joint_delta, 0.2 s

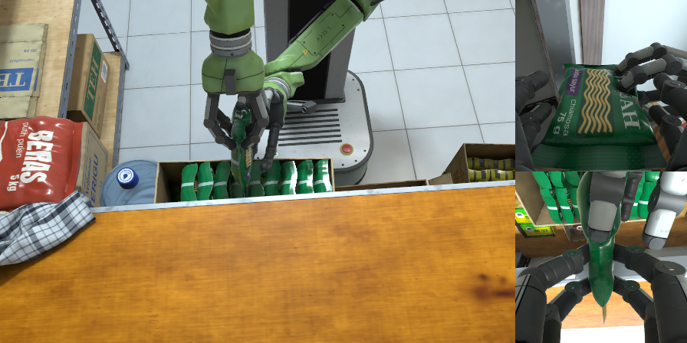R joints 0 -12 66 81 126 138 41, 560 -202 476, 45 -2 -89, 7 100 1, 8, tips 18 -12 147, 18 12 146, -18 12 146, -18 -10 146. L joints -52 14 -3 64 20 64 114, 534 -180 423, 84 -27 47, -48 2 87, 101, tips 18 58 147, 18 -59 147, -18 -61 147, -18 61 147. Torso joints 818. Camera 963 -159 1183, -43 -2 -90, 5 100 -5

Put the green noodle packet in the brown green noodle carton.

R500500501500500501500498t500501500i500499500m500500500r500501499 L496495500503500505496524t500512500i500488500m500490499r500511499
